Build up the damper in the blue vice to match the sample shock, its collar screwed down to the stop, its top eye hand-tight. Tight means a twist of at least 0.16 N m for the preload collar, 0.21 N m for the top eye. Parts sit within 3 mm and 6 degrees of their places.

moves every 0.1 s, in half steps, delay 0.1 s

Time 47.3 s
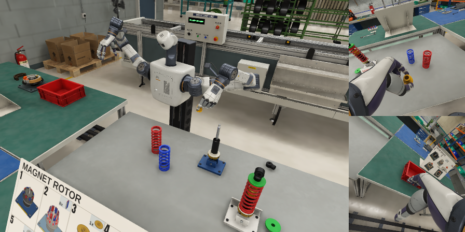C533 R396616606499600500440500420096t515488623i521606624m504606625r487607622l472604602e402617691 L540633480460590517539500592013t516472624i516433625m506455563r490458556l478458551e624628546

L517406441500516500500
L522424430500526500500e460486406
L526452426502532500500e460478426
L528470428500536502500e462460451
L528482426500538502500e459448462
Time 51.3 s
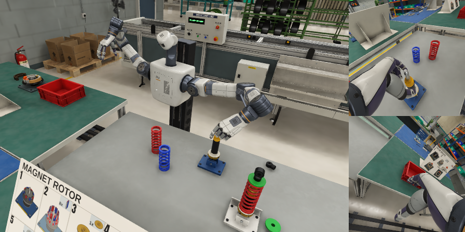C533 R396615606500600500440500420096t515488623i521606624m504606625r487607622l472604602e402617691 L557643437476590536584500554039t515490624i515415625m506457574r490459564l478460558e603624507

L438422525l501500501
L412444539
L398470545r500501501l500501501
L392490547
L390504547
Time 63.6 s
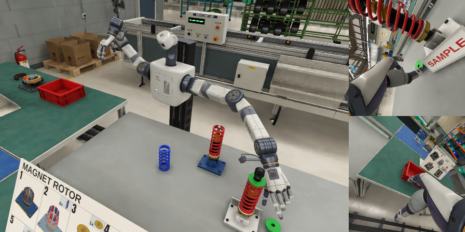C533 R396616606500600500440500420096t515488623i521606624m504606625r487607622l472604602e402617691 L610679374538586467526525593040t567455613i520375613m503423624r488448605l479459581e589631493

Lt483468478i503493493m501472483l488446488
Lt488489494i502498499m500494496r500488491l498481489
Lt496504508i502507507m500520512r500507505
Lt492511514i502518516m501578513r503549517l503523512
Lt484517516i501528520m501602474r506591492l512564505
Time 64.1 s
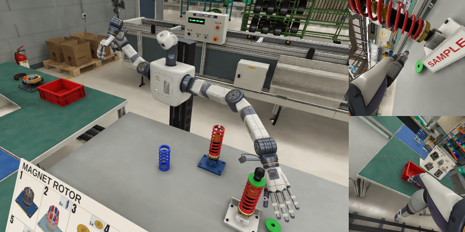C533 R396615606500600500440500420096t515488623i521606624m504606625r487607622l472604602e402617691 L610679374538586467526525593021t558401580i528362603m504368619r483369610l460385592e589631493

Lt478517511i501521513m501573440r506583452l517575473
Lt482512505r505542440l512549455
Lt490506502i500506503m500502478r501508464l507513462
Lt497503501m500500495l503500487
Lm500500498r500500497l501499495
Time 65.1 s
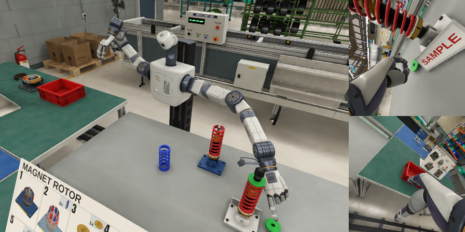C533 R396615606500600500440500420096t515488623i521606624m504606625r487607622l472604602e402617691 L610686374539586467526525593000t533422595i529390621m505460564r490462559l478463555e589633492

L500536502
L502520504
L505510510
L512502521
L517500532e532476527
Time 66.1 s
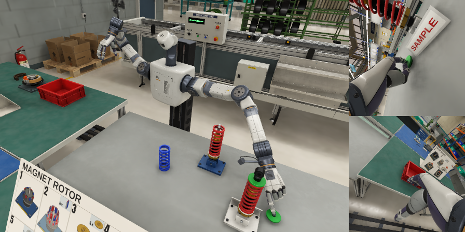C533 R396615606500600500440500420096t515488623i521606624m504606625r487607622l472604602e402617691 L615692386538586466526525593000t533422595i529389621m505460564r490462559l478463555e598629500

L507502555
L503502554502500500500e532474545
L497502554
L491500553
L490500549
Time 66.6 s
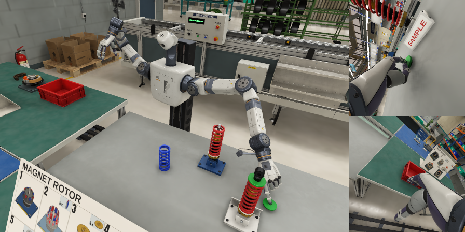C533 R396615606500600500440499420096t515488623i521606624m504606625r487607622l472604602e402617691 L616692399538586466526525593000t533422595i528389621m505460564r490462559l478463555e604620510

L490500541i501502501
L496498524
L499492508
L500484500
L500480498
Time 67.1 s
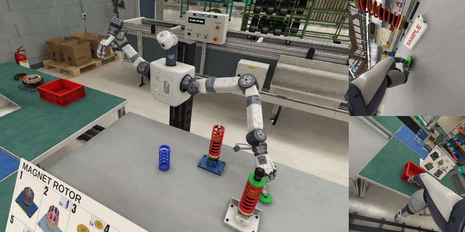C533 R396615606500600500440500420096t515488623i521606624m504606625r487607622l472604602e402617691 L614692406538586466526525593000t533422595i529391622m505460564r490462559l478463555e610619517

Li500499500
L500494500
hold
hold
L487486511505490508500
L474472520508478519500
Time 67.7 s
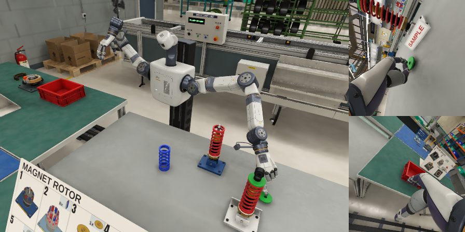C533 R396615606500600500440500420096t515488623i521606624m504606625r487607622l472604602e402617691 L614689406538586467526525593000t533422595i529390622m505460564r490462559l478463555e608616517

L464456519511464531500
L463454511515454539500
L466452495512448547500
L476458480508448549500
L489468467504448551500
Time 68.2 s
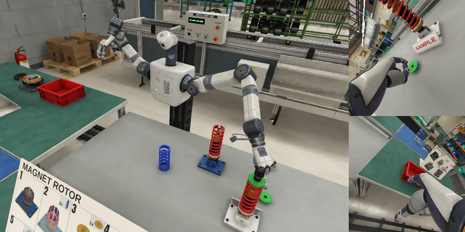C533 R395616606500600500440500420096t515488623i521606624m504606625r487607622l472604602e402617691 L606680409521596484491518598000t533422595i529390622m505460564r490462559l478463555e601605516

L497476460498446550500
L506488454492444547500
L512498451488444545500e485530465
L518512451484446543500e483530464
L520526454481448538500
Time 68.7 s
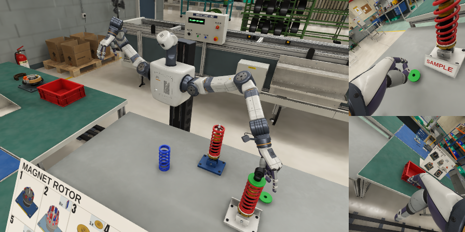C533 R396615606500600500440500420096t515488623i521606624m504606625r487607622l472604602e402617691 L604675401490598485447508585000t533422595i529390622m505460564r490462559l478463555e600613509

L517536465481460529500
L514540477486472517500
L507526489493486507500
L502510496
hold
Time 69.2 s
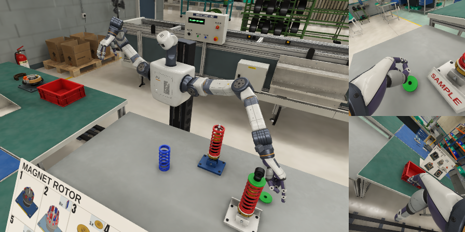C533 R396615606500600500440500420096t515488623i521606624m504606625r487607622l472604602e402617691 L608682391474590466420500561000t533422595i529390622m505460564r490462559l478463555e597619503

L500500502500500500500
L500500500
Lt500502502i499500500
Lt499516516i495501501m500500502
Lt494542529i491503501m501499505r500500502l501500501
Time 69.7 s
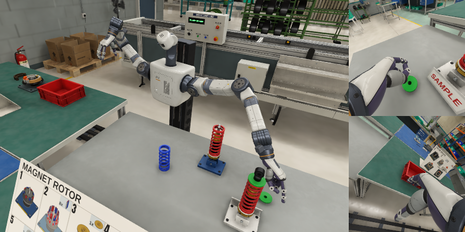C533 R396615606500600500440500420096t515488623i521606624m504606625r487607622l472604602e402617691 L607682391474590466420500560000t533422595i529390622m505460564r490462559l478463555e597619503

Lt489567527i491504502m501498507r500499503l501499502
Lt486569512i492503501m501499506r500498506l501499503
Lt488549499m500498505l501500502
Li497502500l500500502
Lm500498502
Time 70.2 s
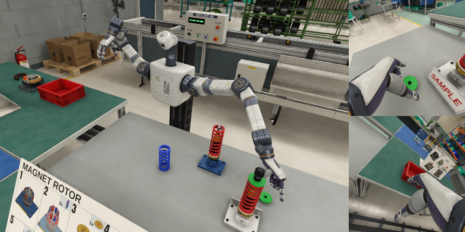C533 R396615606500600500440500420096t515488623i521606624m504606625r487607622l472604602e402617691 L607682391474590466420500560065t517507625i516396624m506458573r490461565l479462558e597619503

Lt499503499r500499501
Ll501499501
hold
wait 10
L500518500t500483501i500511500
L500536500t500490501i500504500
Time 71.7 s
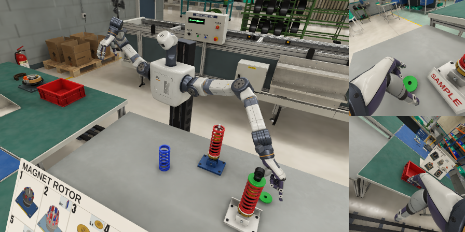C533 R396615606500600500440500420096t515488623i521606624m504606625r487607622l472604602e402617691 L607682391474590466420500560069t516512623i515399625m506456574r490460566l479461559e597619503

L500548500t500493501i500503500
L500540500t500494500i500503499
L500524500i500505500
Li500504500
L500500500t499495500i499506500
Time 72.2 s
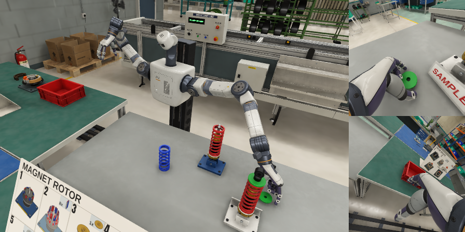C533 R396615606500600500440500420096t515488623i521606624m504606625r487607622l472604602e402617691 L607691391474590466420500560048t516495624i515409625m506456574r490460566l479461559e597622502

Lt499495500
Lt500495500i500505500
Lt500496500i500505500
Lt500496500i500505500
Lt500496500i500505500
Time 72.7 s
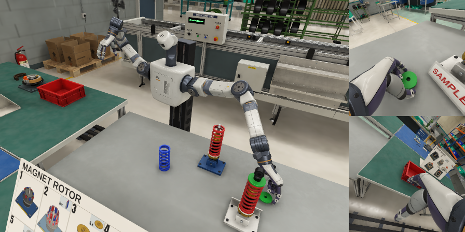C533 R396615606500600500440500420096t515488623i521606624m504606625r487607622l472604602e402617691 L607691391474590466420500560037t515489624i515417625m506456574r490460566l479461559e597623502

Lt500497500i500505500
Lt500501500i500501500
Lt501497500i501504500
Lt500491499i501509499m500500497r500500497l500500498
Lt500486499i501513499
Lm500500497r500500497l501500497
Lt501486498i501514498m500500497r500500497
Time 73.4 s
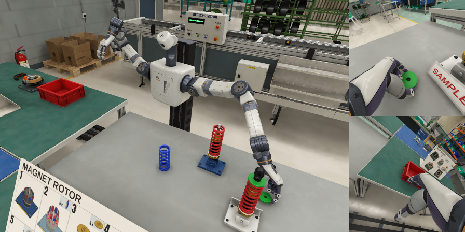C533 R396615606500600500440500420096t515488623i521606624m504606625r487607622l472604602e402617691 L607691391474590466420500560032t515486624i515422625m506456572r490460564l479461558e597623502

Lm500500497r500500497l501499497
Lm500500497r500500497
L500494502m500500497r500500497l500500498
L495470506m500500497r500499497l500500498e499478508
L487440509500504500500e502464518
L476410518500516500500m500500497r500499498l500499498e517458536
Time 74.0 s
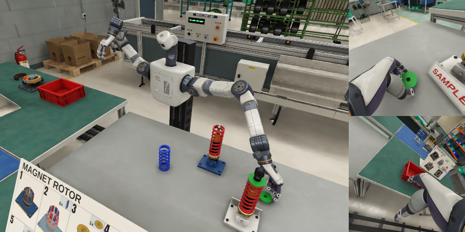C533 R396615606500600500440500420096t515488623i521606624m504606625r487607622l472604602e402617691 L607689391474590466420499560032t515486624i514422625m506456566r490460559l479460553e597621502

L468394527500530500500e532468549
L461388533500544500500e539480556
L455392536500552500500m500499499r499499499l500499499
L451394538500558500500
L448398540500562502500
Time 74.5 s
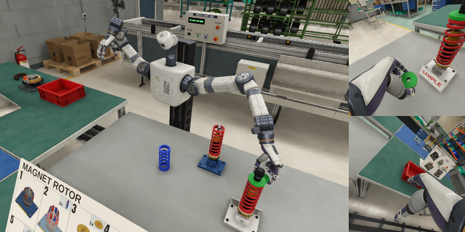C533 R396616606500600500440500420096t515488623i521606624m504606625r487607622l472604602e402617691 L600668397467590472435500576032t515486624i514422625m506456563r490459557l479459551e604614513

L446398544502566502500
L442402545502568502500
L438404549500570500500e493502487
L435408551500568500500e481484482
L433412554500566500500e473472482
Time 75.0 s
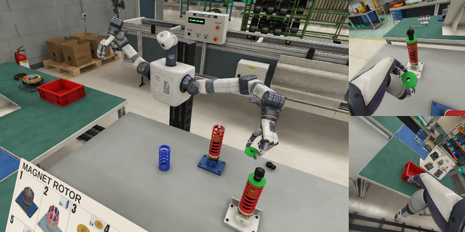C533 R396615606500600500440500420096t515488623i521606624m504606625r487607622l472604602e402617691 L585640410457590495489500599032t515486624i514422625m506455563r490458556l478459551e608618516

L431418560502564502500e470468481
L424428566502560502500e475470490
L422440570502554502500
L419466575502546500500
L425494576502538500500
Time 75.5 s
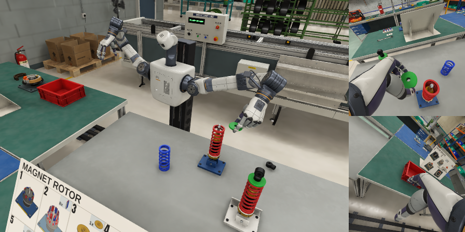C533 R396615606500600500440500420096t515488623i521606624m504606625r487607622l472604602e402617691 L570623424460590515535500594032t515486624i514422625m506455563r490458556l478459551e603611513

L449526556502522502500
L475542528
L491534509502502502500
L496516502
hold
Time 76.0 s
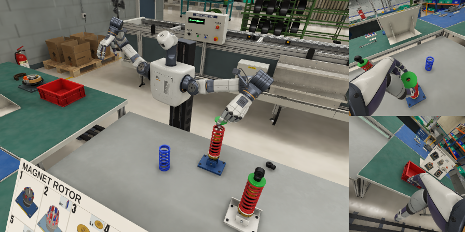C533 R396615606500600500440500420096t515488623i521606624m504606625r487607622l472604602e402617691 L558625437463590524554500584032t515486624i514422625m506455563r490458556l478459551e608618516

hold
hold
L498502498498500498500
L496506498496500496500
L496514500e506506505
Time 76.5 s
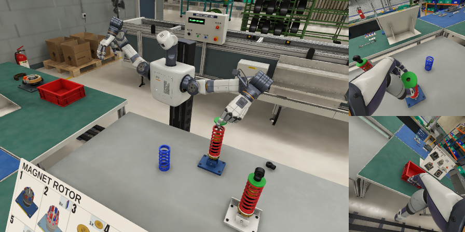C533 R396615606500600500440500420096t515488623i521606624m504606625r487607622l472604602e402617691 L557626437464590524555500584032t515486624i514422625m506455563r490458556l478459551e608619516

L498522500496500500500e510516505
L500528500498500500500
L500528500
L500522500
L500518500
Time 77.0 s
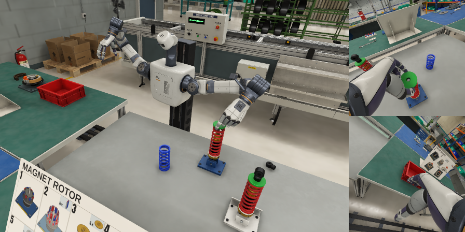C533 R396616606500600500440500420096t515488623i521606624m504606625r487607622l472604602e402617691 L557630437465591522555501584032t515486624i514422625m506455563r490458556l478459551e610622516

L500514500
L500510500502500500500
L500508500
hold
hold
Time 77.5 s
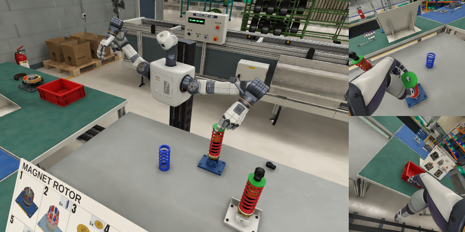C533 R396615606500600500440500420096t515488623i521606624m504606625r487607622l472604602e402617691 L557634437465591523554500584032t515486624i514422625m506455563r490458556l478459551e611625516

L500504500t500490499i501510499r500499500
Lt500497500i501503500
Lt500501500i500499500r500501500
L504502498t500503500i500497500r500501500
L523508494t500505500i500495500
L547516490498500498500t500497500i501502500m500501512r500501510l501502509
L573530488493504489500t500490499i501509499m500501510r500501509l501502508
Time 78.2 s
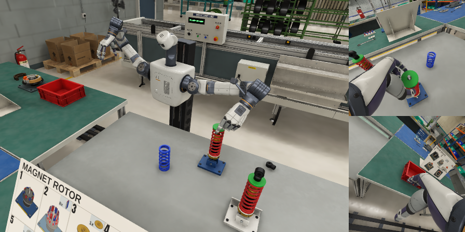C533 R396616606500600500440500420096t515488623i521606624m504606625r487607622l472604602e402617691 L559636436465591523555500584039t515490624i515417625m506455563r490459557l478459551e611626516

L589540492486508479500t500485499i501514499m500500504r500500503l500501503e515514517
L595548496479512470500t501486498i501513498m500500497r500500497l500500498e520500530
L594548500475514464500t500501501i500500501m500500503r500500502l500500502
L594552504471514461500i499494501r500500502l501501503
L596554506471514461500i499494501r500500502l500500502
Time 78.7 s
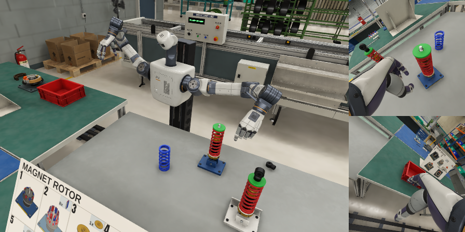C533 R396616606500600500440499420096t515488623i521606624m504606625r487607622l472604602e402617691 L582646434487599510561500579019t516477624i516430625m507457572r490460564l479461558e615628521

L598556508475512470500r500500502l500500501
L598558508482510476500
L598560508489504487500r500500501
L596560508
L597562510498500498500
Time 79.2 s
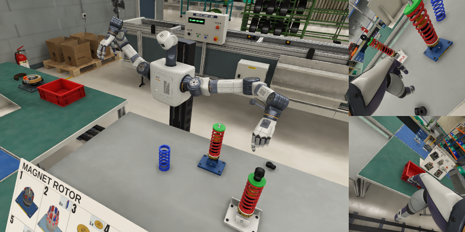C533 R396616606500600500440500420096t515488623i521606624m504606625r487607622l472604602e402617691 L606660435507600494567500574025t515481625i515426625m506456575r490460566l478461560e620628533

L593564512
L587570514
L575572515
L553566513
L531554509
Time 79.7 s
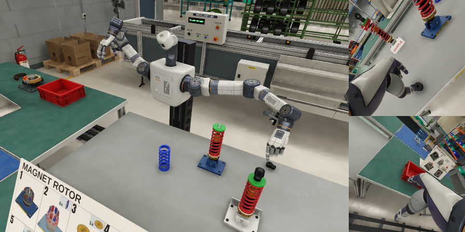C533 R396615606500600500440499420096t515488623i521606624m504606625r487607622l472604602e402617691 L626675438507600493568500574025t515481625i515426625m506456575r490460566l478461560e622633535

L512530503
L504512500
hold
hold
hold
L498518502
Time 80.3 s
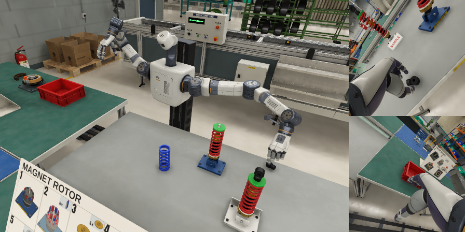C533 R396615606500600500440500420096t515488623i521606624m504606625r487607622l472604602e402617691 L630683439507600493567500574025t515481625i515426625m506456575r490460566l478461560e623635535

L498536504t500494500i500505500
L498544504
L500538502t500494500i500505500e500500502
L500524500t500495500i500505500
L500510500t500495500i500505500
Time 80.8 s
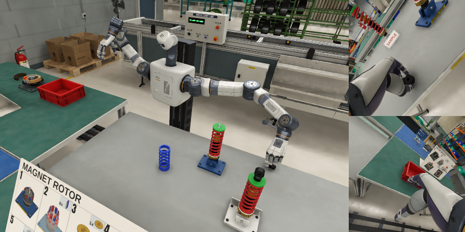C533 R396615606500600500440500420096t515488623i521606624m504606625r487607622l472604602e402617691 L630691440507599493567500574016t515475625i515431625m507456575r490460566l478461560e623636536

Lt500495500i500505500
Lt500496499i500504499m500500499
Lt500490497i501510497m500500497r500500498l500500498
Lt501484495i502516495r500500497l501500497
Lt502483495i503516495m500500497r500500497
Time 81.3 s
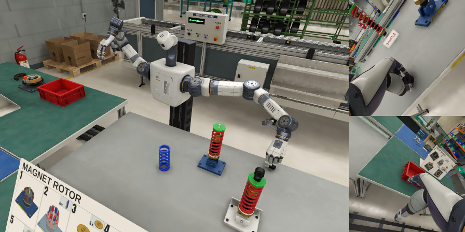C533 R396615606500600500440500420096t515488623i521606624m504606625r487607622l472604602e402617691 L630691440507599493567500574012t515472624i515434625m507456573r490460565l478461559e623636536

Lt502482495i503517495m500500497r500500497l501499497
Lm500500497r500500497
Lm500500497r500500497l500500498
Lm500500497r500500497l500500498
L496486498
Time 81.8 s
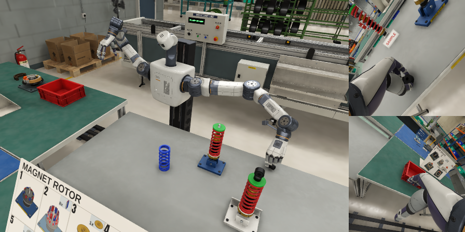C533 R396615606500600500440500420096t515488623i521606624m504606625r487607622l472604602e402617691 L630691440507599493567500574011t515471624i516435625m507456568r490460560l479460555e623636536

L491462493m500500497r500499497l500499498
L481434486
L472410479m500500497l500499498
L462398475506494505500
L458394470513484511500m500499498r500499499l500499499
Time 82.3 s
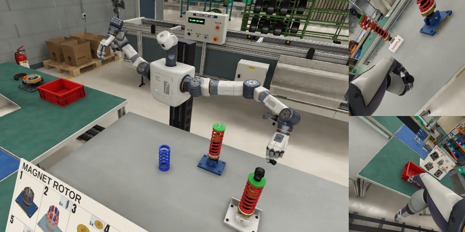C533 R396615606499600500440499420096t515488623i521606624m504606625r487607622l472604602e402617691 L626677437507600493567500574011t515471624i516435625m507456564r490459557l478459552e622634534

L460404472519478518500
L466420477518476520500
L471436481518476520500t503483495r499499499e475514446
L473442482516476519500e473520443
L475448484514478519500e472514449
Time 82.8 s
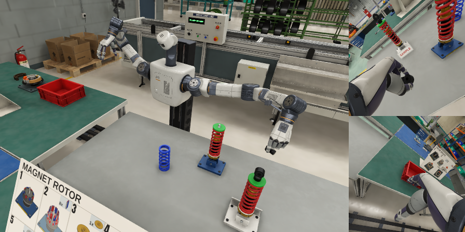C533 R396615606500600500440500420096t515488623i521606624m504606625r487607622l472604602e402617691 L617657431493599508553497585011t515471624i516435625m507455562r490458556l478458551e616632522

L479454488512478519500e475504460
L483460492512480519500
L483460490512480519500
L477450488512476523500
L465436485515466531500
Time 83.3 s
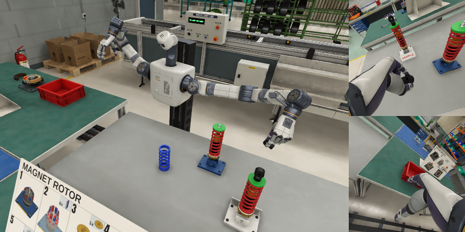C533 R396615606499600500440500420096t515488623i521606624m504606625r487607622l472604602e402617691 L611647429474595517537494593011t515471624i516435625m507455562r490457556l478458551e611631513

L459424484516456542500
L457422486516452548500
L457428490514450549500
L454434496510450549500e525566508
L450436498506452549500e513608485
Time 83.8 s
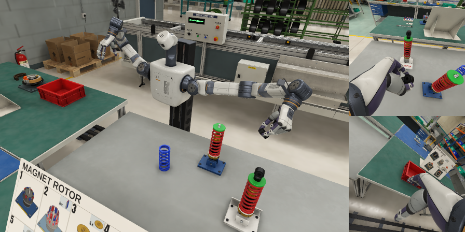C533 R396616606500600500440500420096t515488623i521606624m504606625r487607622l472604602e402617691 L600628426437577511503488599011t515471624i516435625m507455562r490457556l478458551e609625513

L448438499502454546500e482630452
L448442499500454544500e453622436
L441446507496452544500e441610437
L433446512494452546500e438596448
L424454524490450547500e439594461
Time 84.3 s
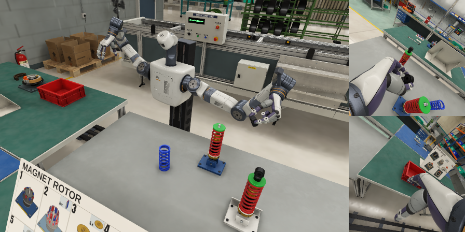C533 R396615606500600500440500420096t515488623i521606624m504606625r487607622l472604602e402617691 L585613425414547480469484594011t515471624i516435625m507455562r490457556l478458551e604652503

L413462531486450547500e438592471
L404488542484450543500e428604478
L401514552482452541500e419612487
L415552555483460535500e415624507
L436576549486468527500e419628527
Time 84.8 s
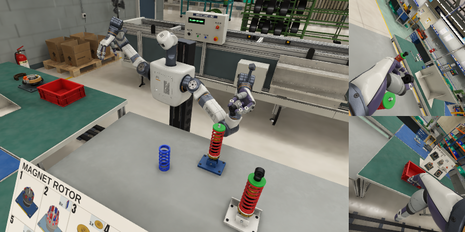C533 R396615606500600500440500420096t515488623i521606624m504606625r487607622l472604602e402616691 L564607433421510440439478576011t515471624i516435625m507455562r490457556l478458551e587677496

L463582533491482515500e437608537
L481576512497494508500
R499500488 L503498494498498500500 B500500501
hold
hold
